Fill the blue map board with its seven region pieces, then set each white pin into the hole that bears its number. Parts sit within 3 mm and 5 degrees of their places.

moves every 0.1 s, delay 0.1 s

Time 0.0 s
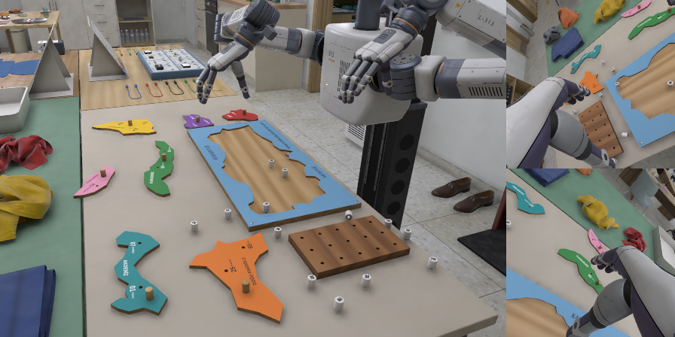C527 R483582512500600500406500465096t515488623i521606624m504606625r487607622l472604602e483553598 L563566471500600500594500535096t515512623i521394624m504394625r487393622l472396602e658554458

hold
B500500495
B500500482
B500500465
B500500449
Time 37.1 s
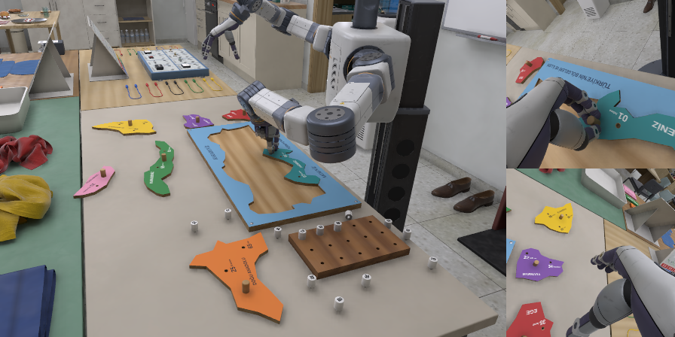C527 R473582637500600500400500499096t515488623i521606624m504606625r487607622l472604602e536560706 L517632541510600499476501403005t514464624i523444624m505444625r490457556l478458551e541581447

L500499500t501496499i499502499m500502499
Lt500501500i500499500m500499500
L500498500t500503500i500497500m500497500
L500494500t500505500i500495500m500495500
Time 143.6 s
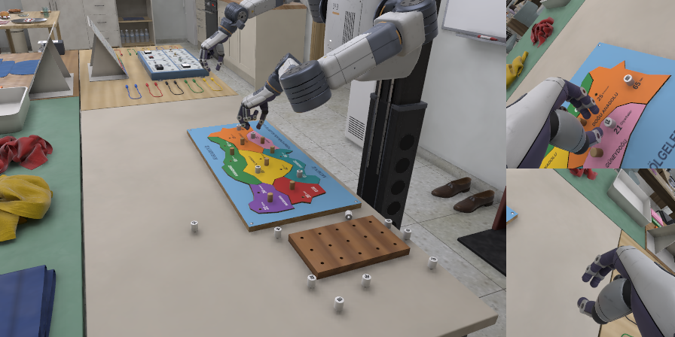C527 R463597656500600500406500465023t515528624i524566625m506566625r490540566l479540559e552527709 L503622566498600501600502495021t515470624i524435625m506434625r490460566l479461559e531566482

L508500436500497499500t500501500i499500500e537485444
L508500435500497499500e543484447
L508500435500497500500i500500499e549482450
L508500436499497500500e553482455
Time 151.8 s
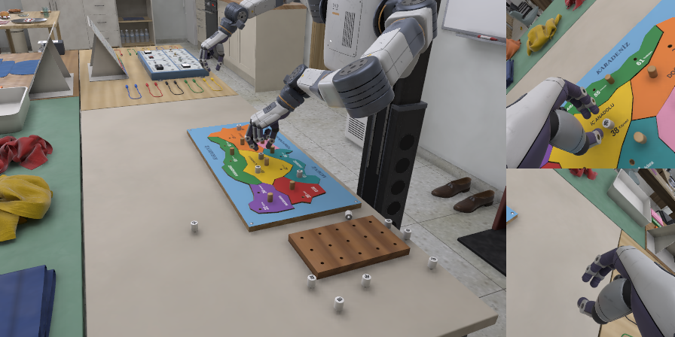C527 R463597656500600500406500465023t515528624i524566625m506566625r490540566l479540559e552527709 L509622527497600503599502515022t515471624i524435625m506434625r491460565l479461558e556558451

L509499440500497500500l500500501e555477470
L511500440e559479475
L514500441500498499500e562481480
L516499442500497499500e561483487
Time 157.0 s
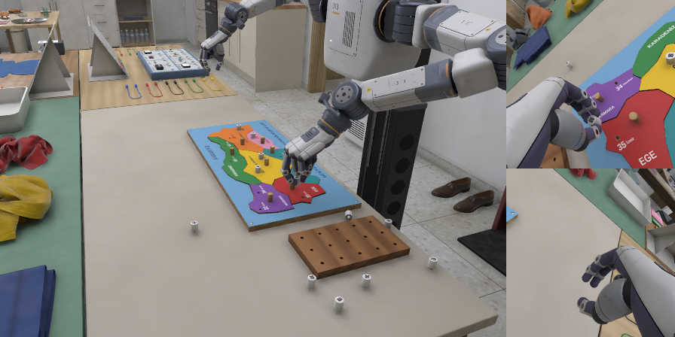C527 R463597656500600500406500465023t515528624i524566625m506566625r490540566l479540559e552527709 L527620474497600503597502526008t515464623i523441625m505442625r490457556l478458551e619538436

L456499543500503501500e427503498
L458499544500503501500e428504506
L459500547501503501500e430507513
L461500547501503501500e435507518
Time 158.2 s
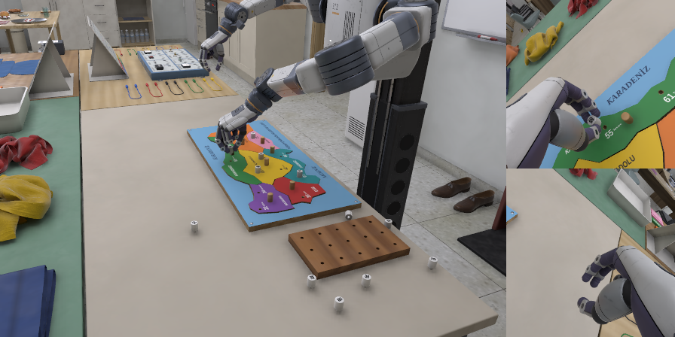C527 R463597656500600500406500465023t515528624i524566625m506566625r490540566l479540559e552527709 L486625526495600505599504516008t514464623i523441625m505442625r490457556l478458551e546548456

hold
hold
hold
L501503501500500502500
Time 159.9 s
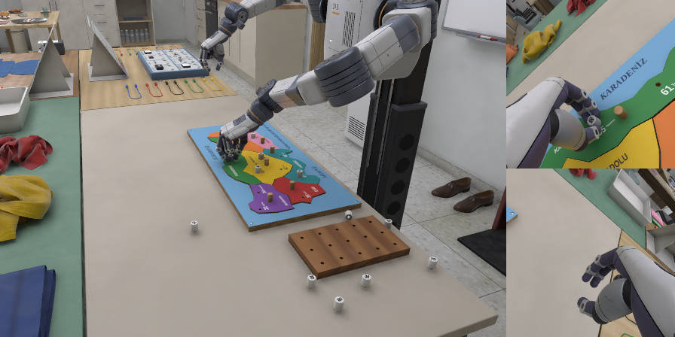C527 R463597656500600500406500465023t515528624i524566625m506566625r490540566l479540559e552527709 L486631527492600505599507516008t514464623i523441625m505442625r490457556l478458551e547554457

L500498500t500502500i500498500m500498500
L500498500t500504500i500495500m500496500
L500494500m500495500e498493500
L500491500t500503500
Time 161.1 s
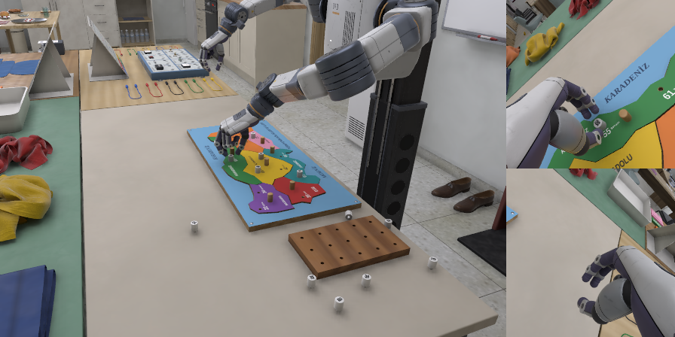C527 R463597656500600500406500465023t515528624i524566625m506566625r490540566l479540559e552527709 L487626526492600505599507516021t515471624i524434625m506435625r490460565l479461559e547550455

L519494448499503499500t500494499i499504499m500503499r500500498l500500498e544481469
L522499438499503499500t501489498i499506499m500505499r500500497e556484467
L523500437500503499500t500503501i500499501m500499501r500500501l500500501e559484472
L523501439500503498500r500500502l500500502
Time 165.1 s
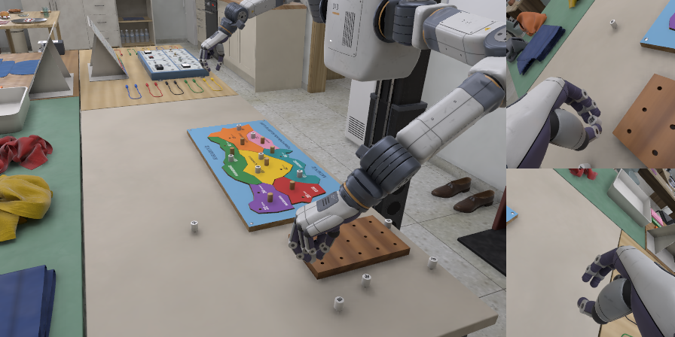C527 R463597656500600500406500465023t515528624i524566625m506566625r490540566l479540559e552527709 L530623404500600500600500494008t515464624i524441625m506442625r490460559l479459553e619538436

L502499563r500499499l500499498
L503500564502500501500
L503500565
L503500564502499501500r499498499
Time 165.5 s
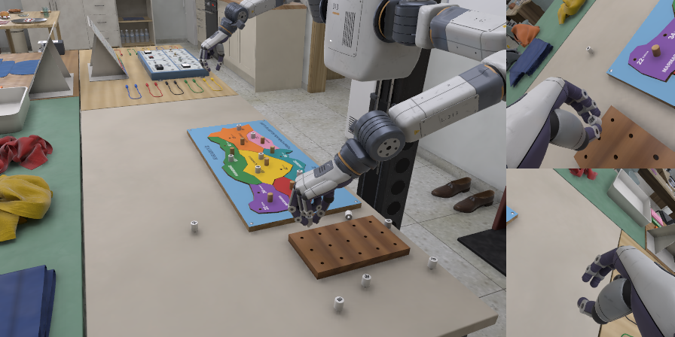C527 R463597656500600500406500465023t515528624i524566625m506566625r490540566l479540559e552527709 L531620433498600502600502494008t515464624i524441625m506442625r490458556l478458551e629537439

L503500564
L503501563502500501500
L502502558502500501500
L502506550
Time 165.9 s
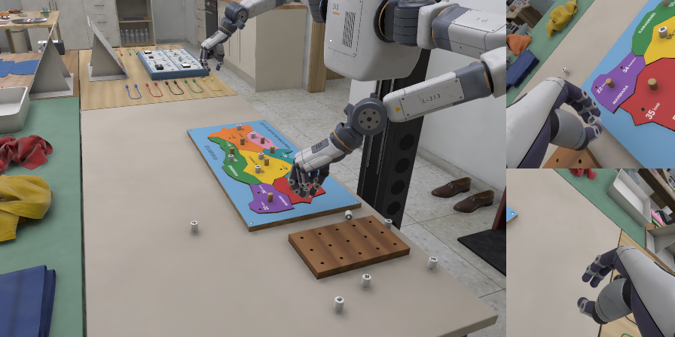C527 R463597656500600500406500465023t515528624i524566625m506566625r490540566l479540559e552527709 L533620460497600503600504494008t515464624i524441625m506442625r490457556l478458551e631537440

L501514531501500500500
L500520512
L500515502501500500500
hold
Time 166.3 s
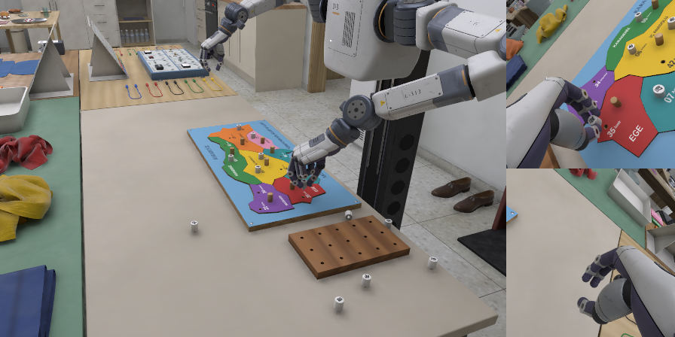C527 R463597656500600500406500465023t515528624i524566625m506566625r490540566l479540559e552527709 L534625475496600505600504495008t515464624i524441625m506442625r490457556l478458551e625539438

Lt500490497
hold
hold
hold
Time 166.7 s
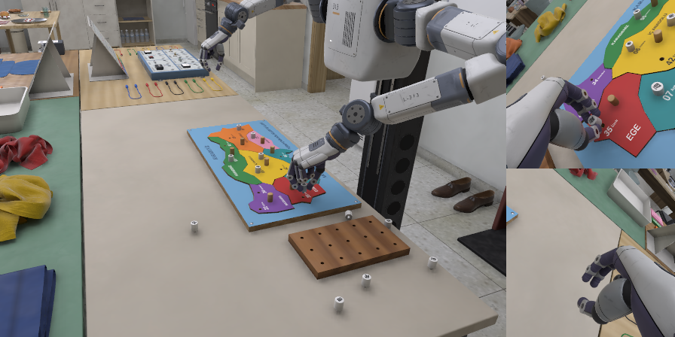C527 R463597656500600500406500465023t515528624i524566625m506566625r490540566l479540559e552527709 L534627475496600505600504495008t515464624i524441625m506442625r490457556l478458551e625539437

L500500499
hold
hold
hold
L500503500
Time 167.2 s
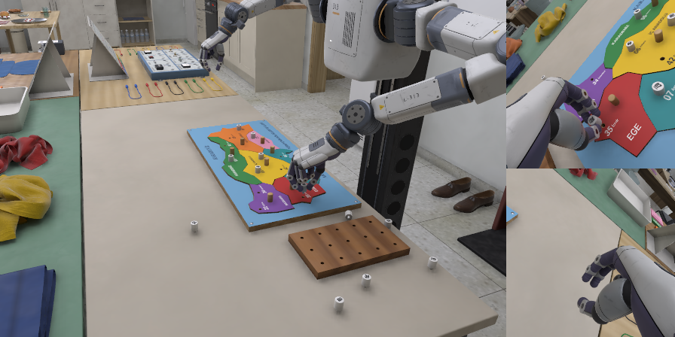C527 R463597656500600500406500465023t515528624i524566625m506566625r490540566l479540559e552527709 L534627475496600505600504495008t515464624i524441625m506442625r490457556l478458551e625539437

L501506500501500500500
L501506500
L500506500
L500507500
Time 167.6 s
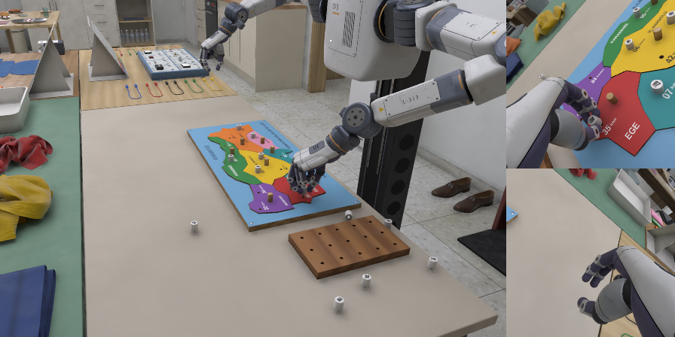C527 R463597656500600500406500465023t515528624i524566625m506566625r490540566l479540559e552527709 L534628475496600506600504495008t515464624i524441625m506442625r490457556l478458551e624540437

L500508501
L500505501
L500502500
hold
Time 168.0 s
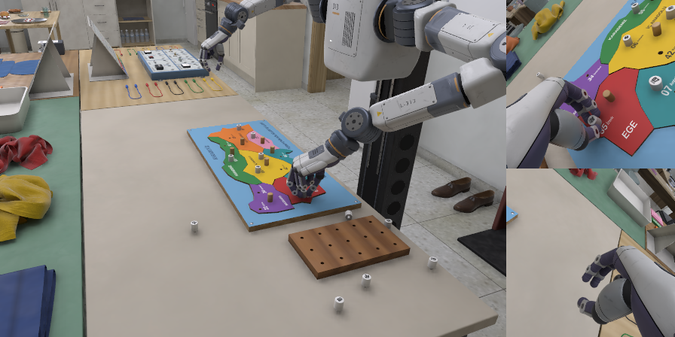C527 R463597656500600500406500465023t515528624i524566625m506566625r490540566l479540559e552527709 L534631475496600506600504495008t515464624i524441625m506442625r490457556l478458551e622540437

hold
L500499500t500492497i499505498m500503499
Lt500497500i500502500m500501500
L500498500t500501500i500499500m500499500
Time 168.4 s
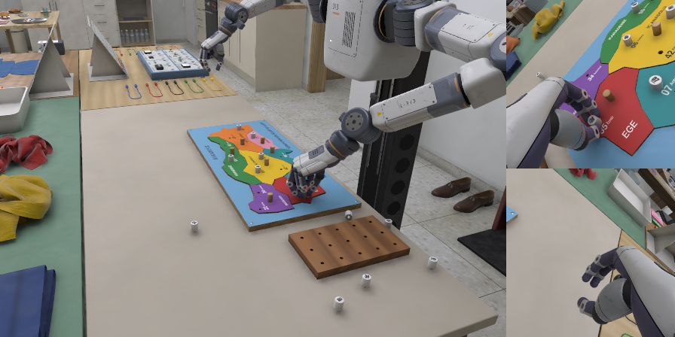C527 R463597656500600500406500465023t515528624i524566625m506566625r490540566l479540559e552527709 L534631475496600506600504495008t515464624i524441625m506442625r490457556l478458551e622540437

L500498500t500503500i500496500m500497500
L500494500t500505500i500495500m500495500
L500490500t500507500i500494500m500493500r500502504l500502504
Lt501505500i500497500m500495500l500501503
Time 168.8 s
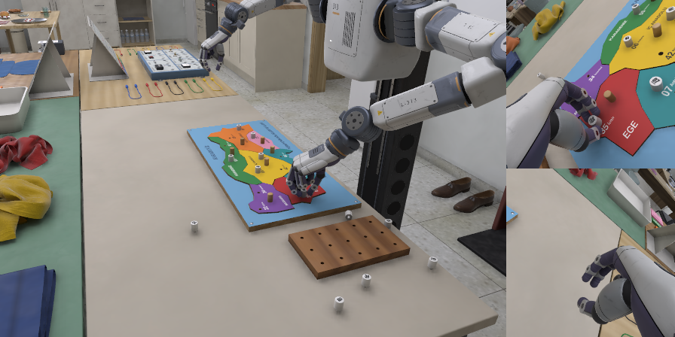C527 R463597656500600500406500465023t515528624i524566625m506566625r490540566l479540559e552527709 L534630475496600506600504495014t514467624i524438625m506439625r490457556l478458551e623540437

L500498500r500502507l501502506
Lm501500500r500500504l501501503
Lr500500504l500500502
L500499500l500500502
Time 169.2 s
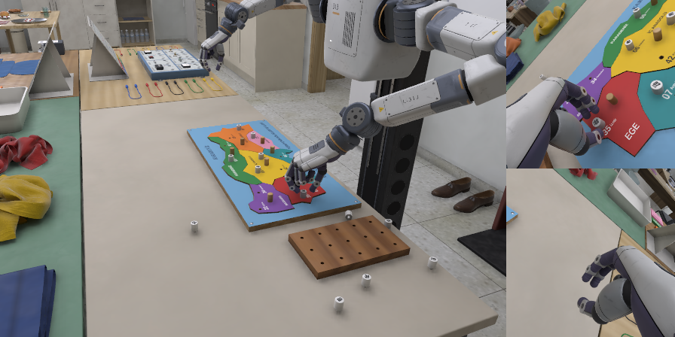C527 R463597656500600500406500465023t515528624i524566625m506566625r490540566l479540559e552527709 L534628475496600506600504495023t515472624i524434625m506434625r490459562l478461556e624539437

L500492500r500500502
L500484500r500500502
L500481500l501500502
L501484500r500501501
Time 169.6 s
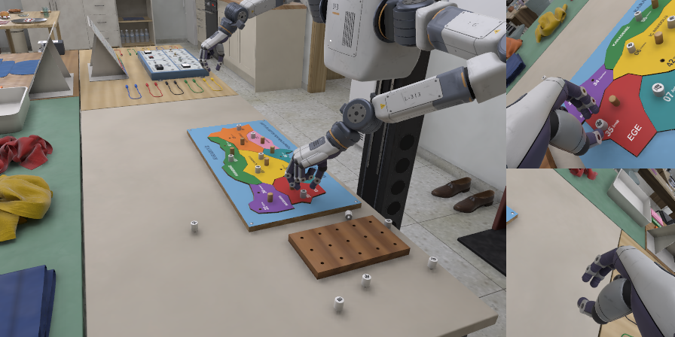C527 R463597656500600500406500465023t515528624i524566625m506566625r490540566l479540559e552527709 L534624475496600506600504495022t515472624i524434625m507434625r490459565l478461558e626539438

L500491500r500501501
hold
hold
L500500500 B500500499
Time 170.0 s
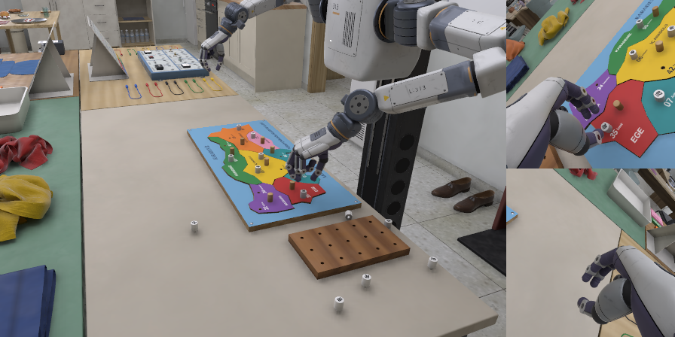C527 R463597656500600500406500465023t515528624i524566625m506566625r490540566l479540559e552527709 L534620475496600506600504495022t515472624i524434625m507434625r490460566l479461559e628538439

B500500490
B500500475
B500500458
B500500446
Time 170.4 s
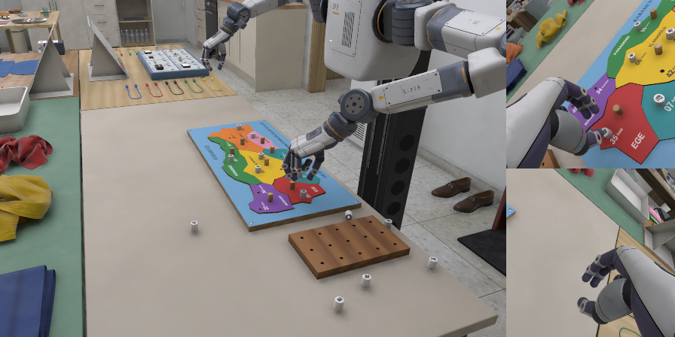C527 R466597660500600500405500468023t515528624i524566625m506566625r490540566l479540559e556527710 L531620477496600507600504491022t515472624i524434625m507435625r490460566l479461559e624538438

B500500437
B500500434
B500500436
B500500444
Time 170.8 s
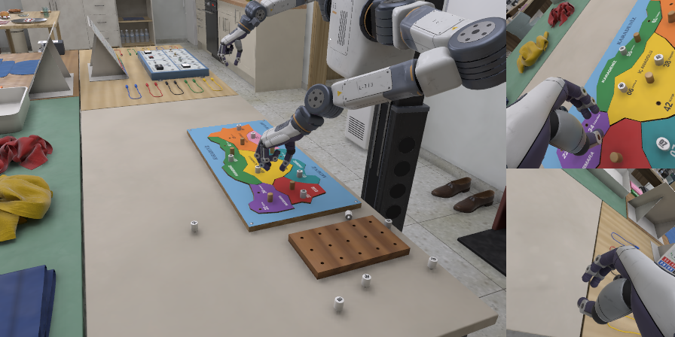C527 R482597683500600500401500486023t515528624i524566625m506566625r490540566l479540559e581527716 L514620491498600507596504474022t515472624i524434625m507435625r490460566l479461559e598538435

B500500458
B500501474
hold
hold
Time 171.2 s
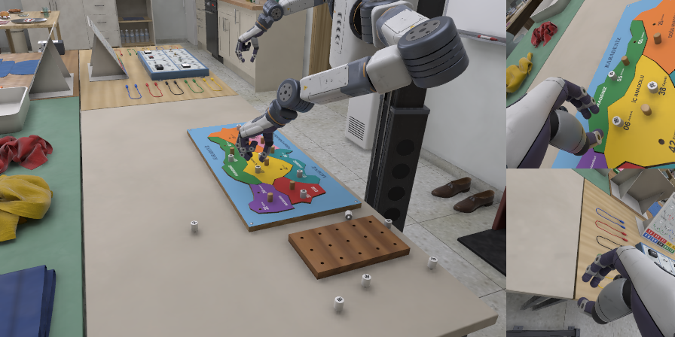C527 R497597697500600500400500499023t515528624i524566625m506566625r490540566l479540559e599527717 L503620503499600507592504461022t515472624i524434625m507435625r490460566l479461559e579538436

hold
hold
hold
L505500486500499500500t500499500
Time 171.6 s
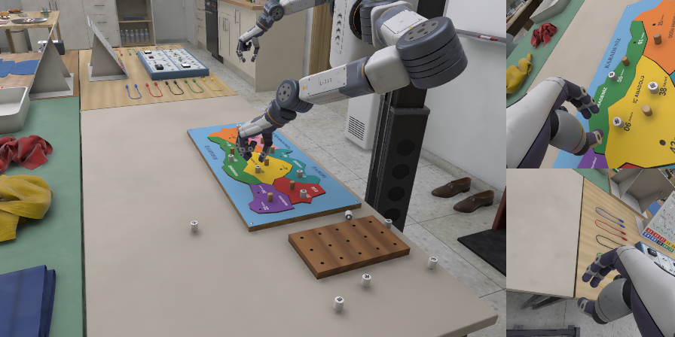C527 R498597697500600500400500499023t515528624i524566625m506566625r490540566l479540559e599527717 L503620502499600507592504461022t515472624i524434625m507435625r490460566l479461559e579538436

L510500470500497500500t500495499i499502499m500502499r500500499l500500499
L515500455499496500500t500499500i499500500m500501500r501500500l500501500
L519501445499496500500t500495499i499502500m500502499r500500498l500500499
L520501440499495499500t501493498i500503499m499503499r500500497l501500497
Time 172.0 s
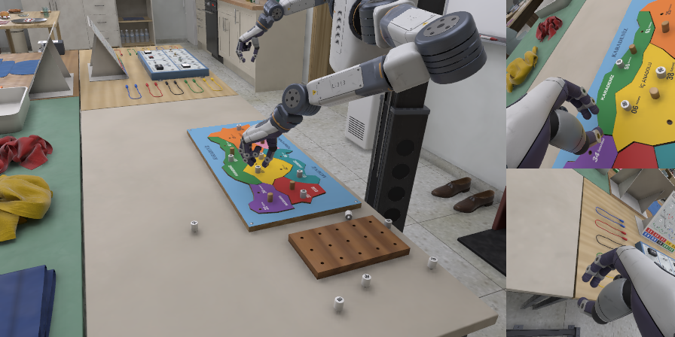C527 R497597697500600500400500499023t515528624i524566625m506566625r490540566l479540559e599527717 L507620491498600506593504464019t515469624i523435624m507436624r490460566l479461559e590535437

L520501439499495499500t500503501i501500501m500499501r500500501l500500501e534481508
L520501440499495499500r500500502e529488509
L520501439499495500500r500500502l500500502e527494509
L520501439499495500500i500499500e527504509
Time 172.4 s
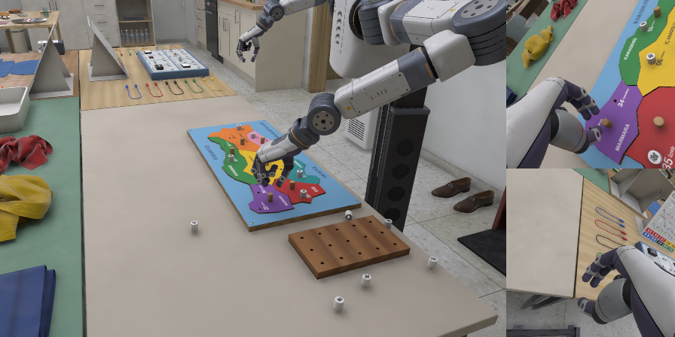C527 R497597697500600500400500499023t515528624i524566625m506566625r490540566l479540559e599527717 L515621465499600505596502472019t515469624i524436625m506436625r490460566l479461559e605528440

L520500440499495500500
L520501440498495499500
L520501439498495499500
L520501439499495499500
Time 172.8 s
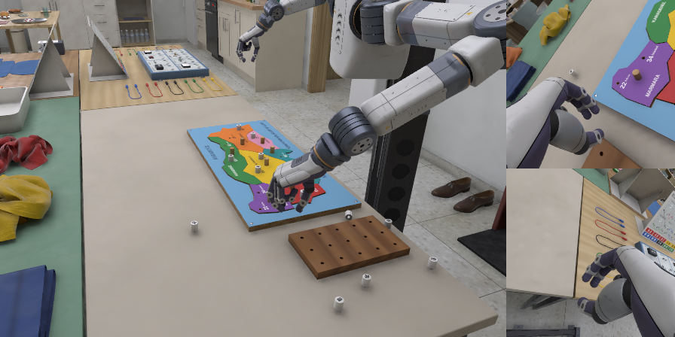C527 R498597697500600500400500499023t515528624i524566625m506566625r490540566l479540559e599527717 L523621438499600503598502479022t515472625i524435625m507435625r490460566l479461559e615531443

L520501440499495500500
L520501440498495500500
L520501440498495499500
L519501440499495499500
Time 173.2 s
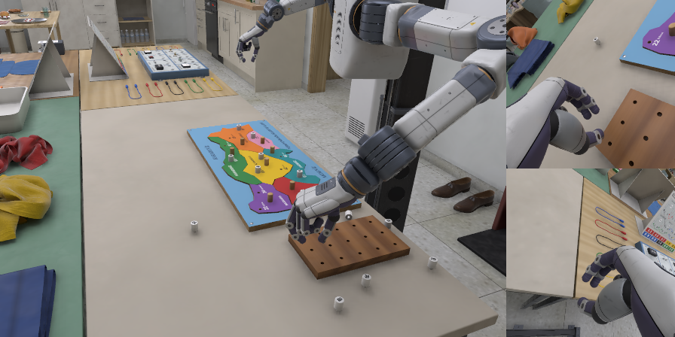C527 R498597697500600500400500499023t515528624i524566625m506566625r490540566l479540559e599527717 L531621412499600502599501487022t515472625i524435625m507435625r490460566l479461559e617538444

L518502443499495499500
L514506457498496499500
L509511475
L504509489499499500500
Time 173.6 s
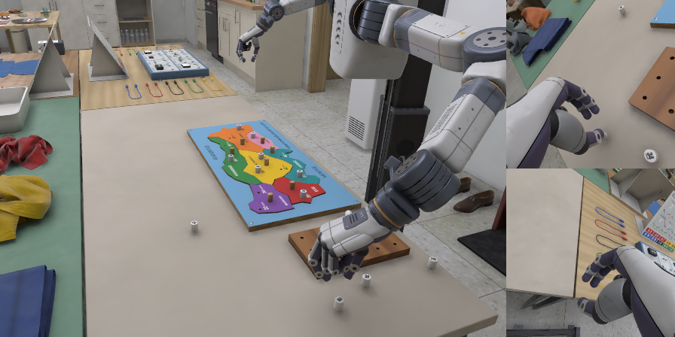C527 R498597697500600500400500499023t515528624i524566625m506566625r490540566l479540559e599527717 L538622389500600501600500493022t515472625i524435625m507435625r490460566l479461559e609543441

hold
hold
L501500500
L501502500
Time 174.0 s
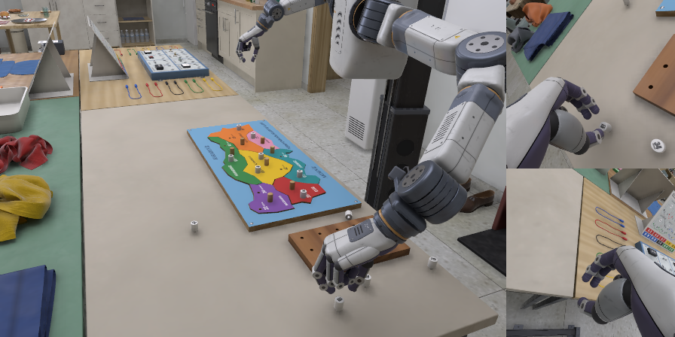C527 R498597697500600500400500499023t515528624i524566625m506566625r490540566l479540559e599527717 L539625386500600500600500494022t515472625i524435625m507435625r490460566l479461559e607544441

L501510499500499499500
L501518499t500494500i500505500m500506500
L500521499
L500518499t500494500i500506500m500506500e496516501
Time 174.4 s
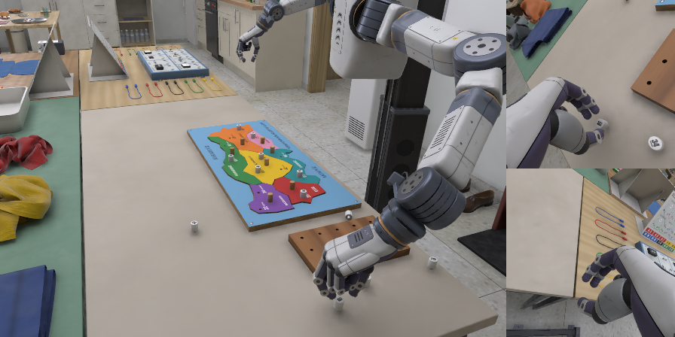C527 R498597697500600500400500499023t515528624i524566625m506566625r490540566l479540559e599527717 L540629386501600500600499495021t515471625i524435626m507436626r490460566l479461559e606546441

L500510500t500497499i500502499m500502499
L500504500t500493498i499504499m500503498r500500499l500500499
Lt501489496i499505498m499505497r500500497l500500497
L500500500t501488496i499506498m499506498l501500497
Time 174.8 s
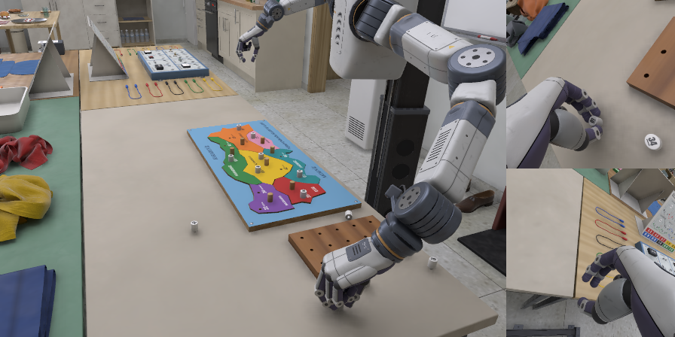C527 R498597697500600500400500499023t515528624i524566625m506566625r490540566l479540559e599527717 L540634385500600500600500495010t515466624i524440625m507441625r490460566l479461559e605550441

Lr500500497
Lr500500497l501499498
Lm500504498l500500498
Li498506498r500500497l500500498
